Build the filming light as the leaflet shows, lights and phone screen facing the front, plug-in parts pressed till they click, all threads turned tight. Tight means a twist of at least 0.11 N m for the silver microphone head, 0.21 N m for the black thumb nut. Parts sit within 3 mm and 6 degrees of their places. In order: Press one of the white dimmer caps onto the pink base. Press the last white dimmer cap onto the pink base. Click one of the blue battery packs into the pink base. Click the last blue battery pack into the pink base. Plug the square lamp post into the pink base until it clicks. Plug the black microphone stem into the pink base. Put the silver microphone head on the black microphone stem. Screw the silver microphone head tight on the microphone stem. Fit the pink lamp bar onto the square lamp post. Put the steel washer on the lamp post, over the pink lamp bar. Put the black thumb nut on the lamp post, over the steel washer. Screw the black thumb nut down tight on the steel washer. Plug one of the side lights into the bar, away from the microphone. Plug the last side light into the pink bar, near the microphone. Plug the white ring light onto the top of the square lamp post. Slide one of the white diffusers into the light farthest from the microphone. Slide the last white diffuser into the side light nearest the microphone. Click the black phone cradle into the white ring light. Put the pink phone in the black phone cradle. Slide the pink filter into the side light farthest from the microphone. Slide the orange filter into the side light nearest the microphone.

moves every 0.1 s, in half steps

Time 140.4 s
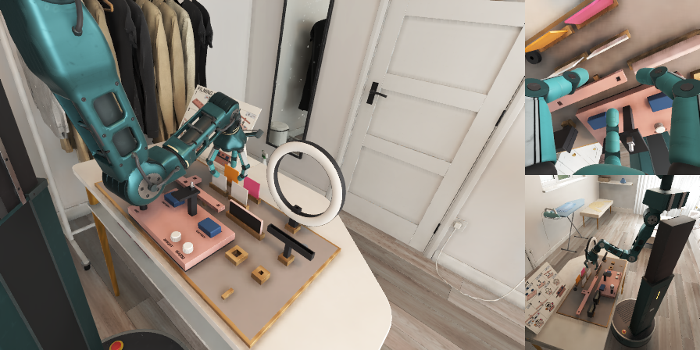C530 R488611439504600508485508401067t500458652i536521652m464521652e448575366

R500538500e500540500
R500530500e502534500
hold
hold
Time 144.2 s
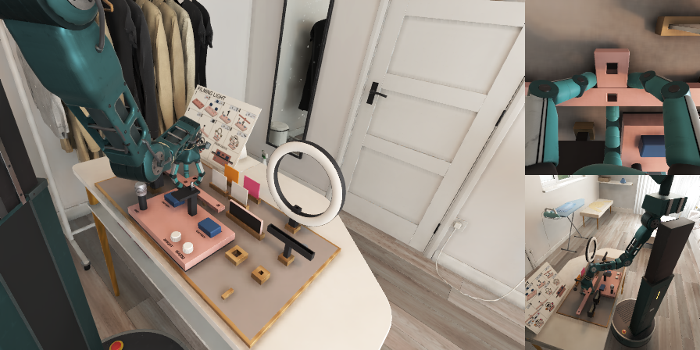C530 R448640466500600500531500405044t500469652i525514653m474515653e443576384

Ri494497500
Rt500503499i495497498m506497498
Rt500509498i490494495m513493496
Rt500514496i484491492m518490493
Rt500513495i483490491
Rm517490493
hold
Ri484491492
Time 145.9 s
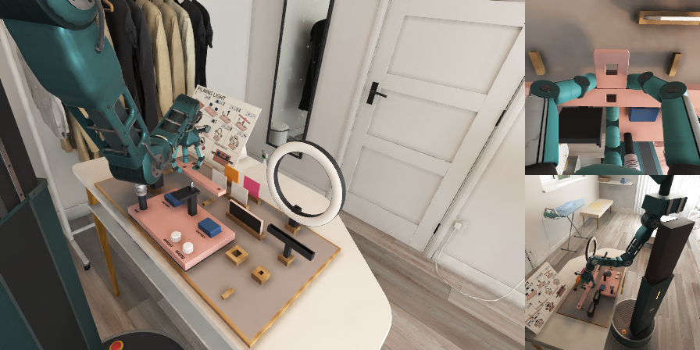C530 R449620463501600499533499405039t500471652i522513652m475514652e443576383

R522420444496496500500
R527432430
R530442421
R527454412500500502500
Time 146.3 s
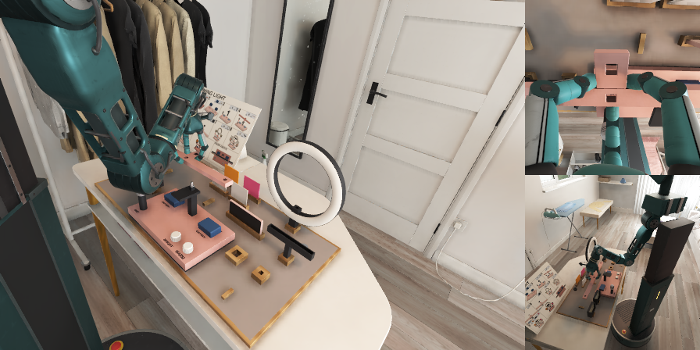C530 R454605448501600498534498406039t500471652i522513652m475514652e444579377

R523464406500502502500
R516478401500504500500
R508490400
R501510408500504500500
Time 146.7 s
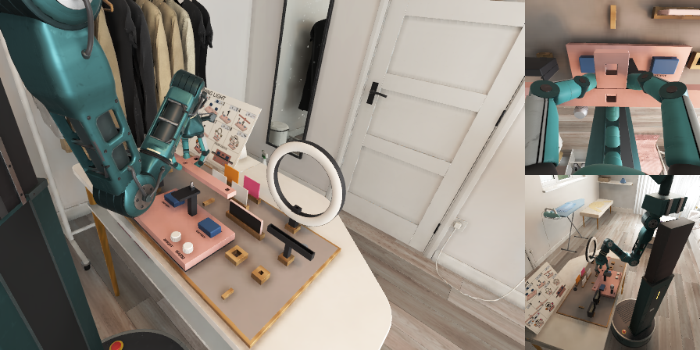C530 R458600427501600500532500405039t500471652i522513652m475514652e443583363

R498524419
R496526441500502502500
R495520467
R497510488
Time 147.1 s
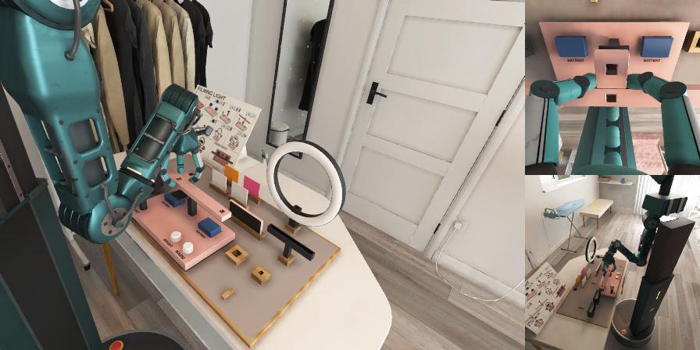C530 R457605414500600501531501405039t500471652i522513652m475514652e437584349

R500502498
hold
hold
hold
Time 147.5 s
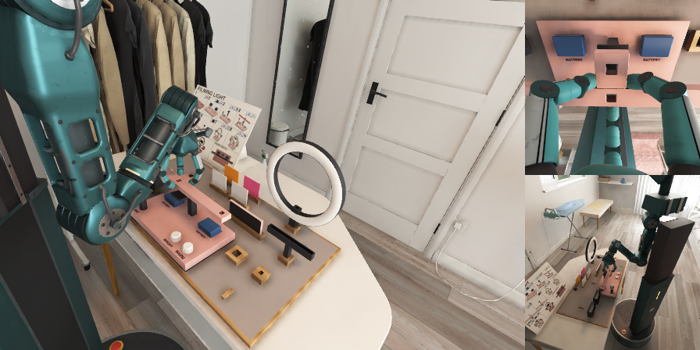C530 R457605414500600500531500405039t500471652i522513652m475514652e437584348

R500502498
R500506500
R502508500
R502508500
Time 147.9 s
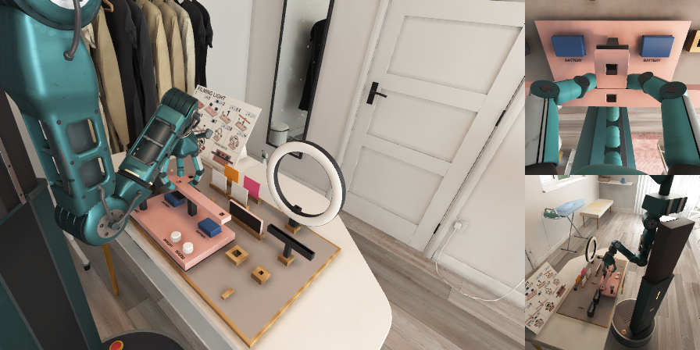C530 R457606414500600500531500405039t500471652i522513652m475514652e436584348

R502508500
R502508500500500502500
R502508500
R500508500500498500500
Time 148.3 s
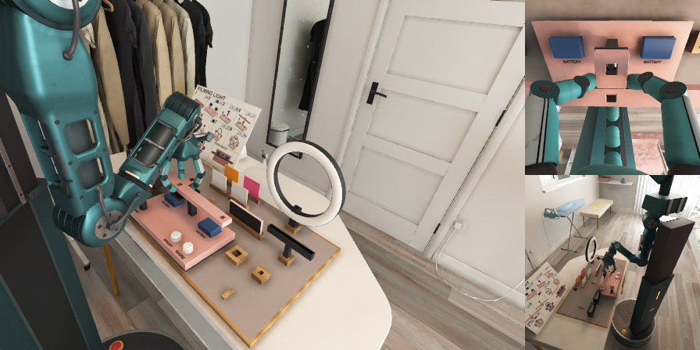C530 R457608414499600500530500405039t500471652i522513652m475514652e436584347

R500510500
R500510500
R500508498
R500508498
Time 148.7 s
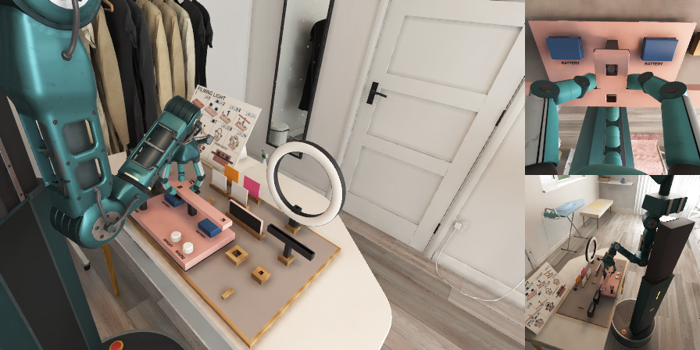C530 R457611414499600500531500405039t500471652i522513652m475514652e435584346

R500510500
R500510500
R500508500
R500506500
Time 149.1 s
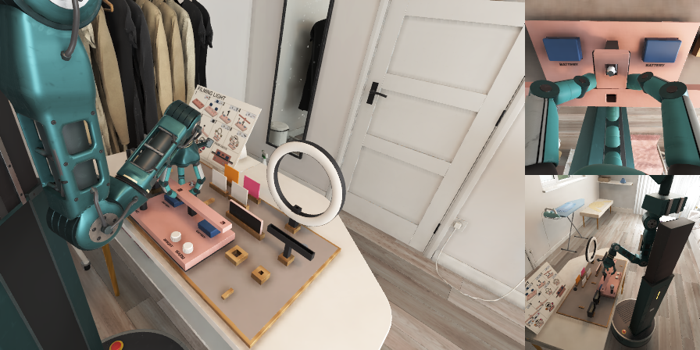C530 R457613414499600500531500405039t500471652i522513652m475514652e435584345

Ri485491493m518491492
hold
hold
R500502500t500506498i492495497m509495497
Rt500499500i499500500m501500500
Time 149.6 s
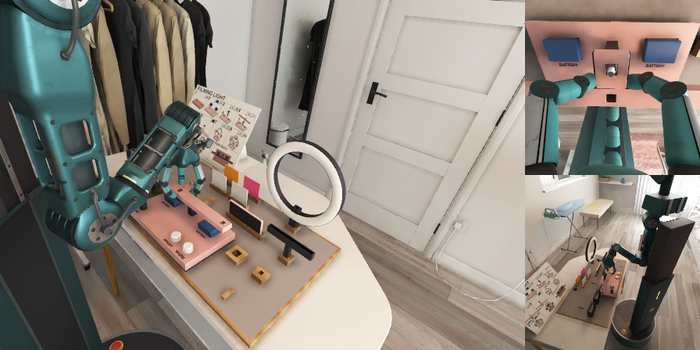C530 R457613414499600500531500405040t500470652i523513652m475515652e435584345

Ri501500500m499500500
Rt500499500i502501500m499501500
Rt500498500i502501500m499501500
Rt500497500i503502501m498501500
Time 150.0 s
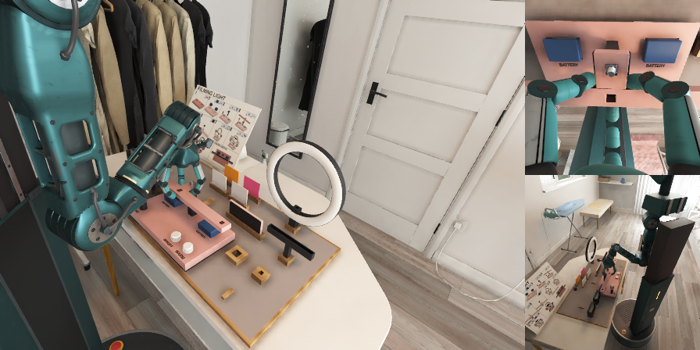C530 R457613414499600500531500405044t500468652i523513651m473516653e435584345

Rt500491500i512507501m493504500
Rt500490501i517510501m491505500
Rt500494500i516509500
Ri505503500
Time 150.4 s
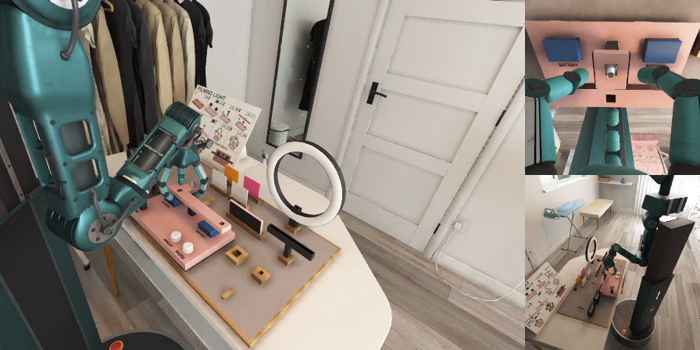C530 R457613414499600500531500405068t500459652i539522652m465520653e435584345

Ri499500500
hold
Rt500499500i498499500
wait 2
R500486500
R500472500500500502500
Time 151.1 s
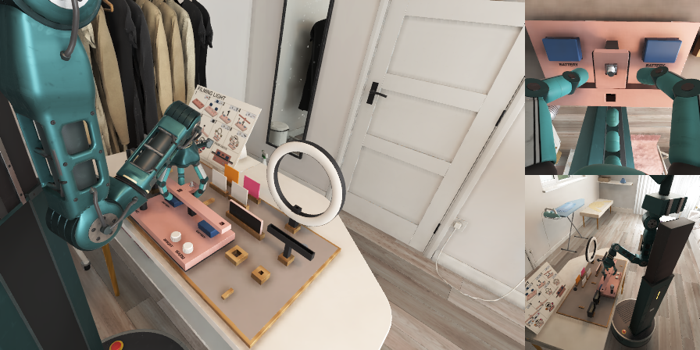C530 R457612414499600500531500405067t500458652i536521652m464521653e435584345

R504462500
R510456499500496500500
R532458499505492494500
R559464498507486489500
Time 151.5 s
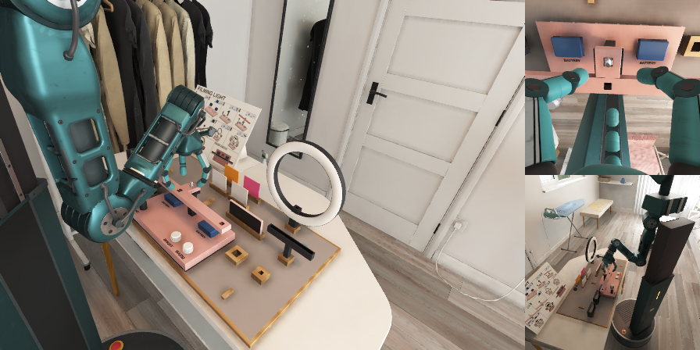C530 R461603414500600502534502406067t500458652i536521652m464521653e438584350

R585476496510480481500
R601490494510478477500
R607504492508476477500
R607514492508474477500
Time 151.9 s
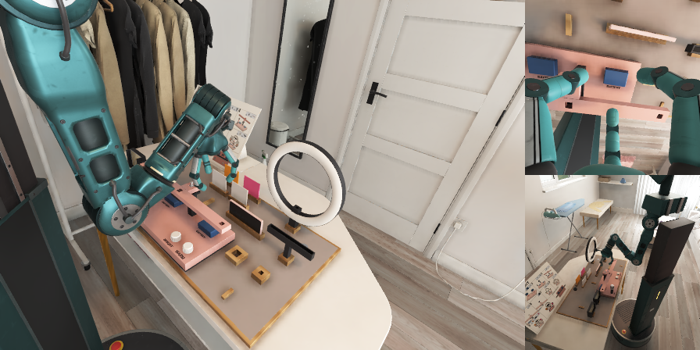C530 R482601413514598510550502413067t500458652i536521652m464521653e444584355

R599522494506476478500
R587528494504478480500
R563526496501484486500
R538520498501490492500
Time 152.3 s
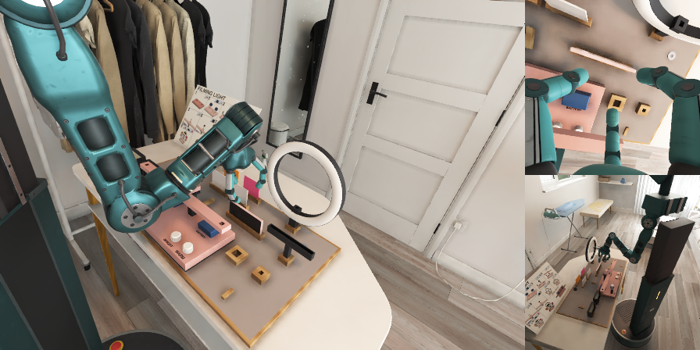C530 R501606412524595517563498422067t500458652i536521652m464521653e449583357

R518510500500494496500
hold
hold
Rt500501501
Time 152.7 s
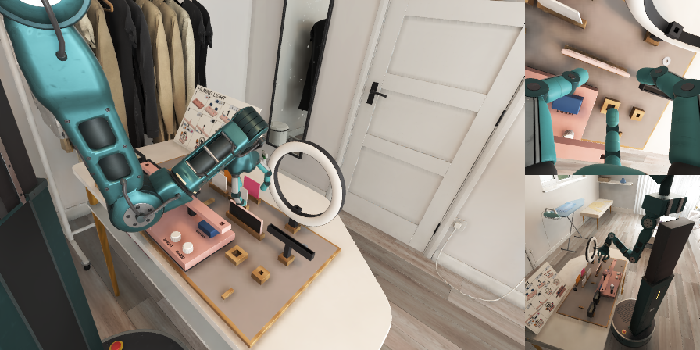C530 R503607412526595518565497424067t500458652i536521652m464521653e450583357

Rt500507503i496498502m503498502
Rt500531503i491495507m510494507
Rt500552496i486492508m515491508
Rt500563482i481489505m516491506
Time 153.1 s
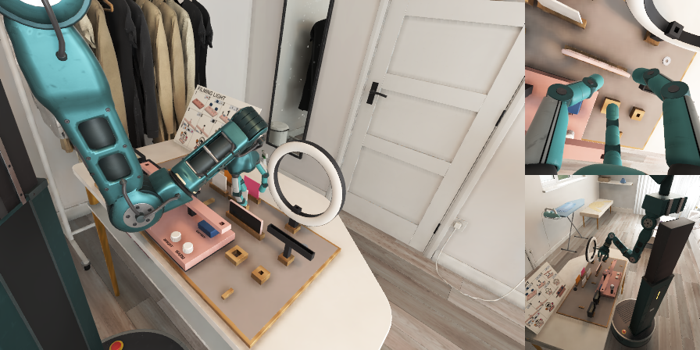C530 R503607412526595518565497424038t500488656i530517659m470517660e450583357

Rt500546480i487493503m514492502
Rt500524486i493496501
Ri495497500
Rt500503497
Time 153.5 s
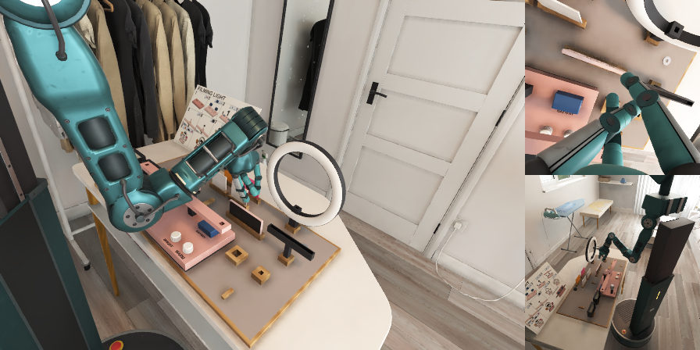C530 R503607412526595518565497424032t500533637i518510662m483510662e450583357

hold
R506504499498496496500
R516508498497490492500
R532514497495482485500
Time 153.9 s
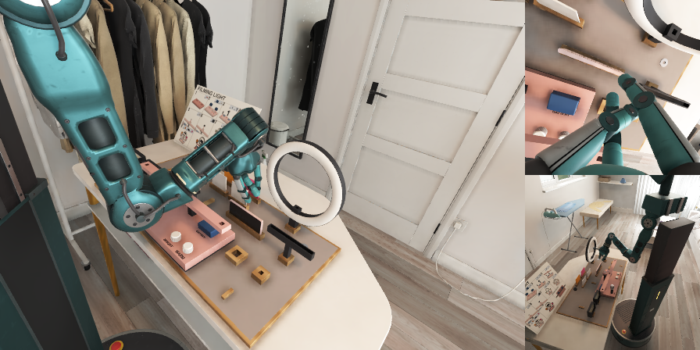C530 R505608411528594518567494426031t500535635i515509662m484509662e451582357

R545518496494476479500
R553522497492472475500
R559522498494472475500
R563526496494470475500
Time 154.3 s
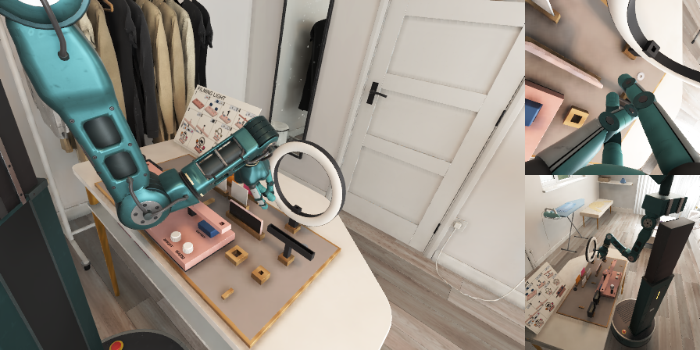C530 R516613411540589520578478442031t500535635i515509662m484509662e454582358

R565532492492470477500
R562540484489468485500
R557548475487466491500
R553554471488466499500
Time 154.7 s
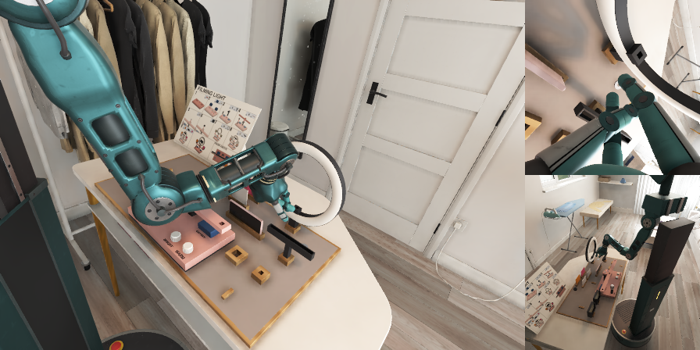C530 R530622408545586525587465465031t500535635i515509662m484509662e461580360

R551558475487466507500
R550556483489468511500
R551552491490472515500
R543540496493478513500
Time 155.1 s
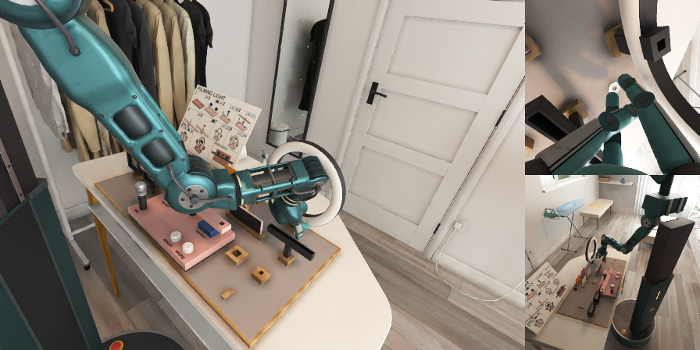C530 R541634404532591527595470489031t500535635i515509662m484509662e478572363

R530526499495484510500
R514512499497492506500
hold
R498500500
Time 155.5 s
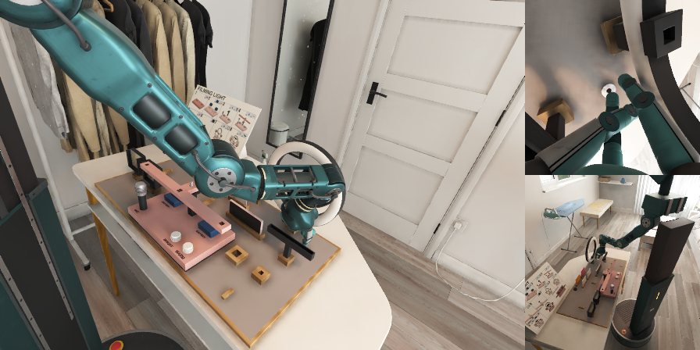C530 R545638404525593528597475497031t500535635i515509662m484509662e487566366

hold
hold
R500504502
R501510506500498502500
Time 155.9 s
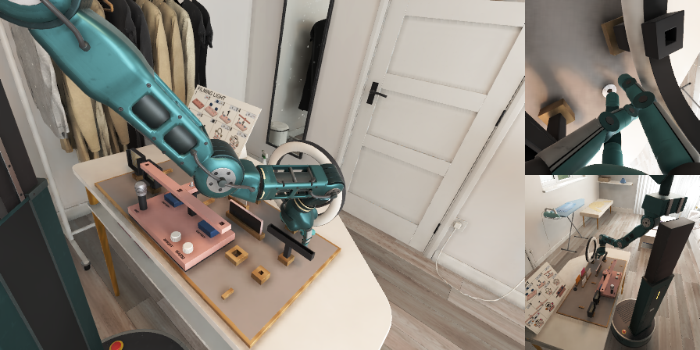C530 R545638404525593527597475497031t500535635i515509662m484509662e487566366

R501512506
R502510504
R500506502
R500502500
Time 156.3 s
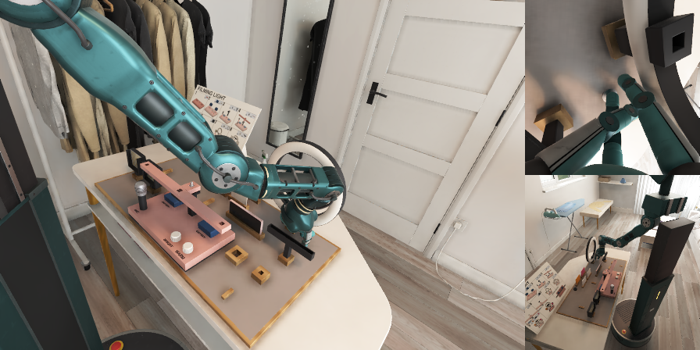C530 R545640405524593528597475498030t500535635i515509662m484509662e489564367

R503502494
R505502488
R510502485
R512500481
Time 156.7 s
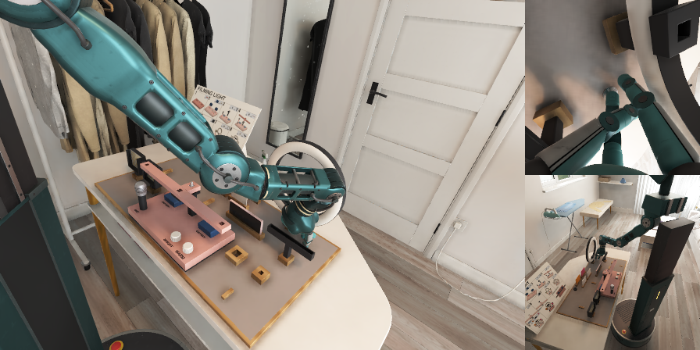C530 R546640403524593528597475498029t500535635i515509662m486508661e489563366

R512500479
R510500479
R512500481m497502501
R512500481
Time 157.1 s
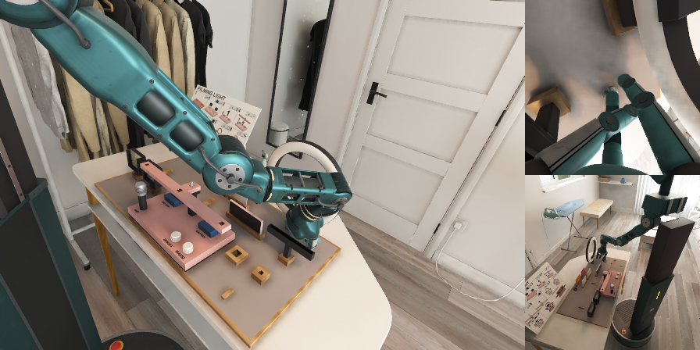C530 R549640398524593528597475498029t500535635i515509662m486508661e491562364

R510500481m497502501
R510500481
R512500481
R512500481
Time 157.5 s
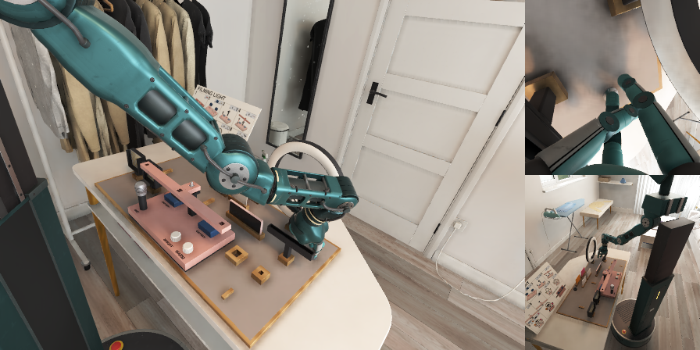C530 R551640394524593528597475498030t500535635i515509662m485509662e494561362

R510500483
R508502485m498501500
R505500490
hold
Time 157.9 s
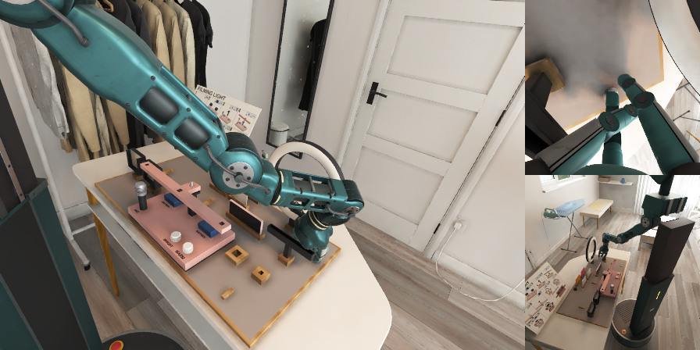C530 R553640391524593528597475498030t500535635i515509662m485509661e495559361

hold
R500490502m499500500
R500478502500502498500
R502468500500504498500m501499500
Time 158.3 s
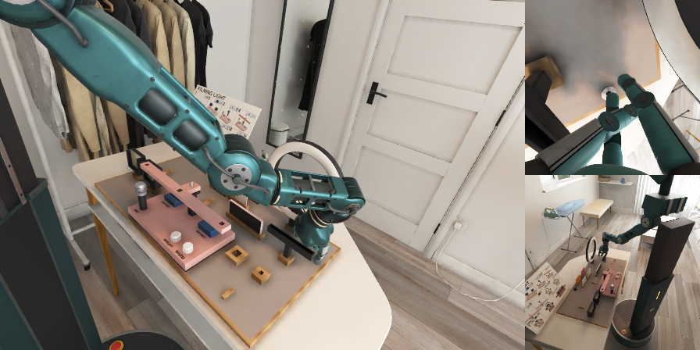C530 R553638391525593527597475497031t500535635i515509662m483510662e494561361

R503464494502510500500
R516460477510528503500
R528464461516548504500
R537470449520562504500
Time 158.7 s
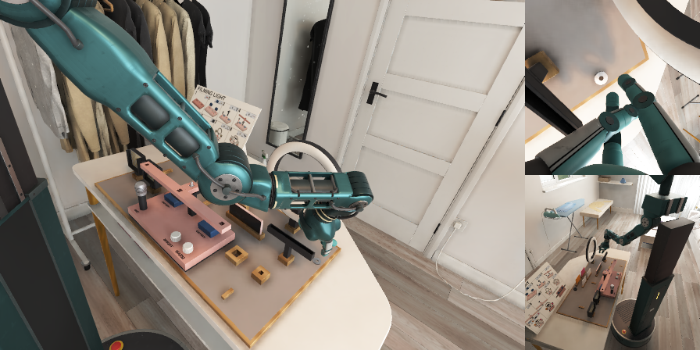C530 R556629387530592527594477476030t500535635i515509662m484509662e491564356

R538478443521570508500
R536486445521572510500
R533492451519572512500
R526500460517572516500
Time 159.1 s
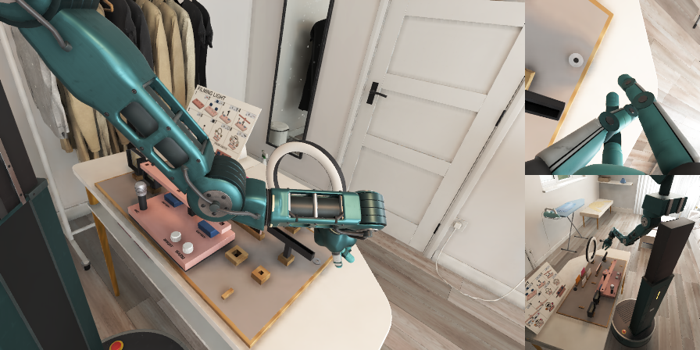C530 R564626375536590523568491428030t500535635i515509662m484509662e490566348

R523506470512568517500
R515508485505552513500
R510508497499534508500
R504506502500516504500
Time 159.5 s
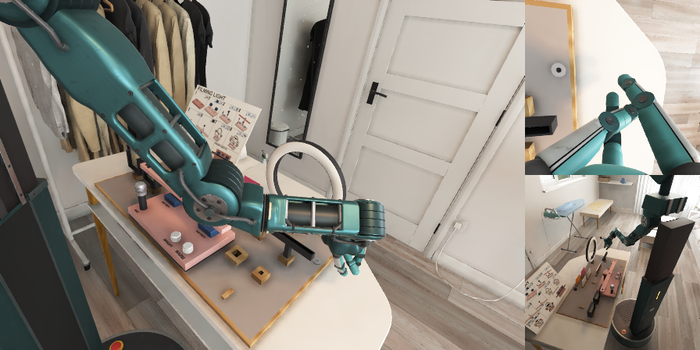C530 R568628371534593513535500406030t500535635i515509662m484509662e489566347

R500500502500506502500
hold
R500500500
hold
Rt500499501i501501500
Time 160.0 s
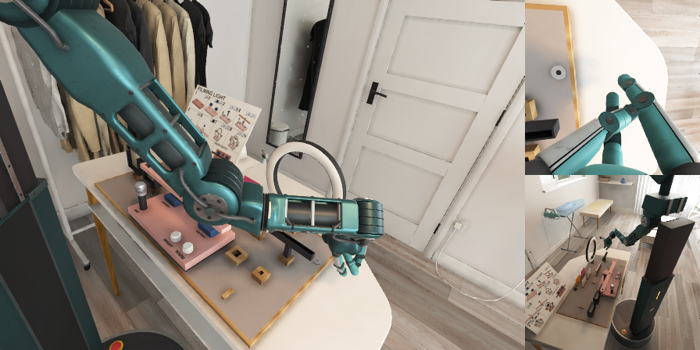C530 R568628371534593512532501405030t500535635i515509662m484509662e489566348

Rt500485512i510506501m491505501
Rt500453525i529516501m472516501
Rt500423524i542524497m459524497
Rt500405506i546526491m454527491
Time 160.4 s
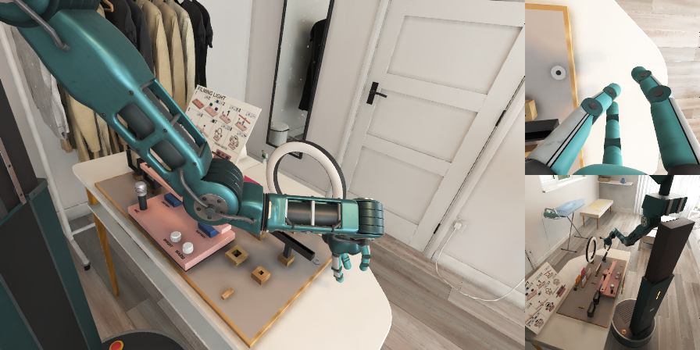C530 R568628371534593512533500405052t500489660i539523663m461523663e489566348

Rt500433495i534519489m466520489
Ri519511492
Rt500485494m492505496
hold
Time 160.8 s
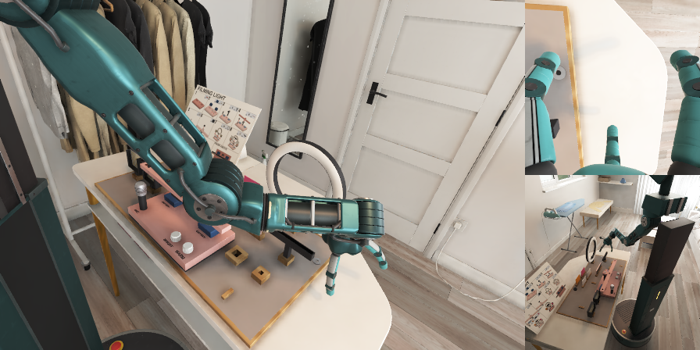C530 R568628371534593512533501405147t500421655i572542653m428542653e489566348

Rt500500498i498499500m502499500
R504500500500506502500t500509499i493496500m508496500
R506500503502512504500t500513500i490494500m510494500
R510500505501520508500t500510500i491495500m509495500
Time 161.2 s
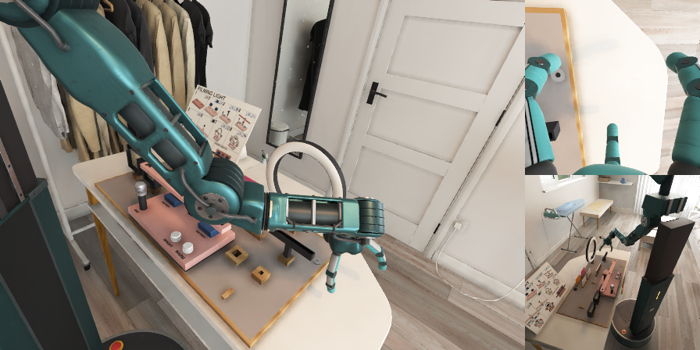C530 R569628371533594511528501404133t500427653i565538653m435538653e489566348

R512500505503526510500t500506500i491495500m509495500
R511500507503528510500t500504500i491495500m509495500
R509500507503528510500t500504500i491495500m509495500
R509498509505528511500t500506500i491495500m509495500
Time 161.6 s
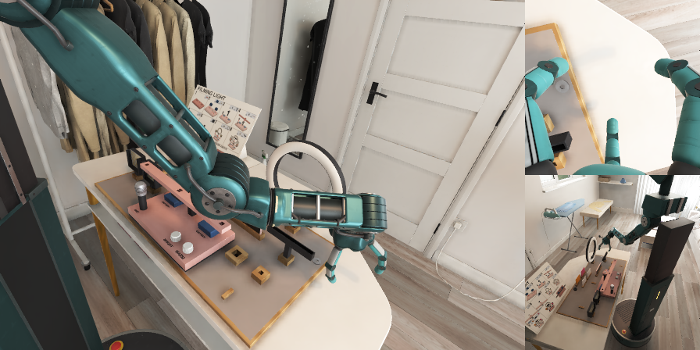C530 R571628372527596507508505400111t500434653i554531653m446531653e491564349

R511498511505528511500t500507500i490495500m509495500
R511498513503528510500t500508500i490494500m510494500
R511496515503528510500t500508500i490494500m510494500
R511498515503528508500t500508499i490494495m510494495
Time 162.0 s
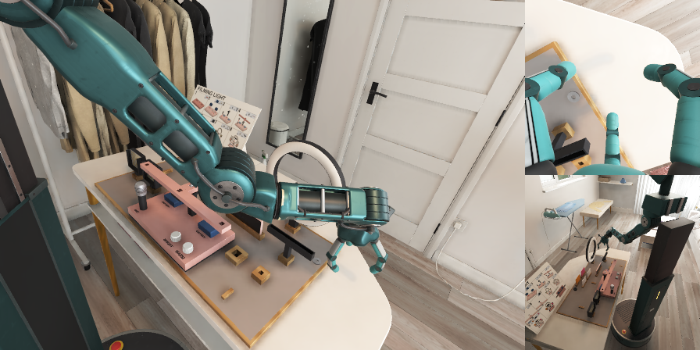C530 R573627375520598505485508401087t500444653i543525653m457525653e494562351

R509500515503528508500t500508499i490494490m510494490
R505502515503528508500t500508500i490494486m510494486
R501504514503528508500t500511495i490494489m510494489
R497510512503528510500t500512490i490494493m510494493
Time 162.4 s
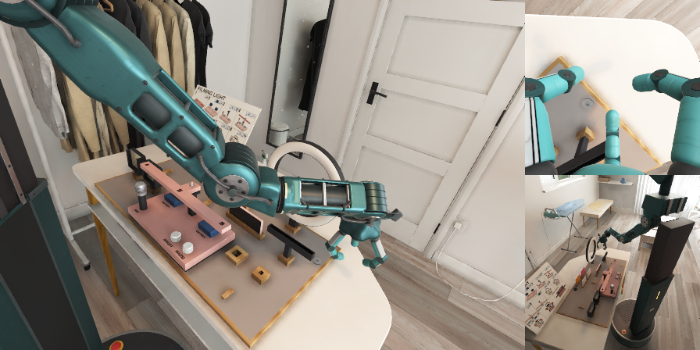C530 R574628378514599503464508407057t500455651i529516639m471517639e495561354

R493514511503528510500t500511487i497498497m503498497
R487518509505528511500t500512489i497498499m503498499
R483522508505528511500t500509494i498499500m503499500
R479524510503528508500t500507498
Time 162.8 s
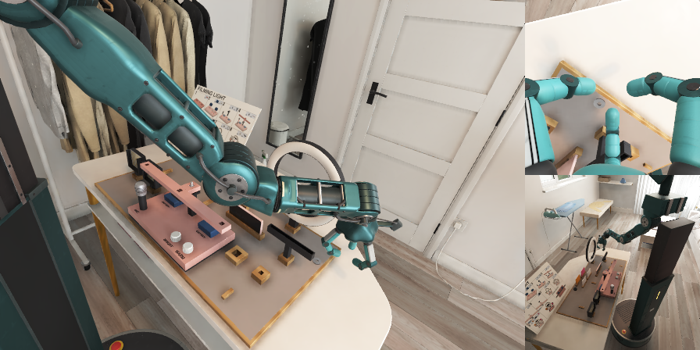C530 R571632380506600505444507417039t500471637i523513636m477513636e494562355

R475528510501528508500t500501502i498499499m502499499
R469532513501528508500t500501500i490494494m510495494
R464534515499528508500t500497499i499500500m501500500
R458536518495526506500t500503499m498501502
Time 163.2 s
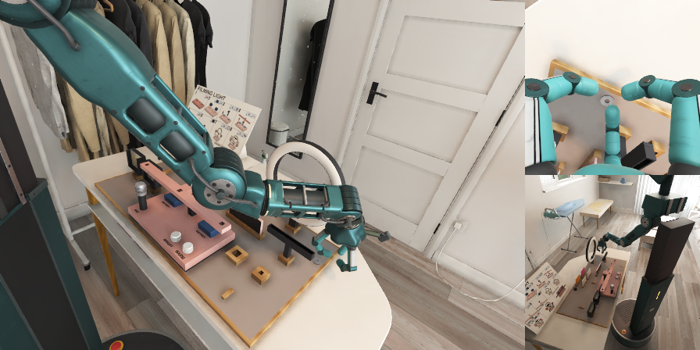C530 R565639383501600504427503431028t500472637i517510633m483510633e488566357

R460534520494522501500
R468524517494516499500
R479512510496508500500
R489506505498504500500
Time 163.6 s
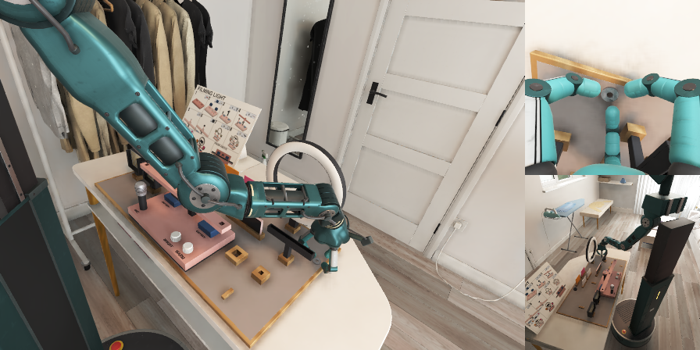C530 R558644386500600500419500441032t500475637i521512636m479512637e481571360

hold
hold
hold
R500504502
